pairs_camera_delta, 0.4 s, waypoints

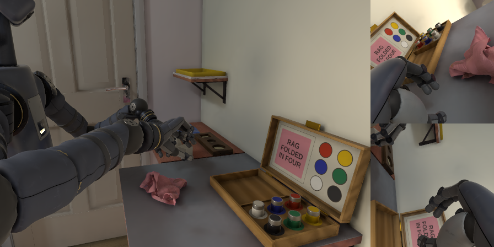R 11 70 695, 71 54 45, 5 -67 74, 36, tips 15 21 124, 24 72 125, 6 73 125, -10 40 66, -22 39 59. L -75 110 949, 25 97 2, -69 16 71, 34, tips 14 -22 125, 23 -71 125, 6 -72 125, -10 -40 66, -21 -39 60. Base. Camera 1216, 0 -96 -26

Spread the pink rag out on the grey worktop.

R: position x=-27 y=+35 z=+1 rotation rx=+8.3 ry=+3.7 rz=+27.9 grip=-1 thumb thumb_x=+0 thumb_y=+0 thumb_z=-1 index index_x=+0 index_y=+1 index_z=+0 middle middle_x=+0 middle_y=+0 middle_z=+0 ring ring_x=+0 ring_y=+0 ring_z=+0 little little_x=+0 little_y=+0 little_z=+0 | L: position x=+0 y=+0 z=+0 thumb thumb_x=+0 thumb_y=+0 thumb_z=+0 index index_x=+0 index_y=+0 index_z=+0 middle middle_x=+0 middle_y=+0 middle_z=+0 ring ring_x=+0 ring_y=+0 ring_z=+0 little little_x=+0 little_y=+0 little_z=+0 | base forward=+0 left=+0 turn_left=+0.0
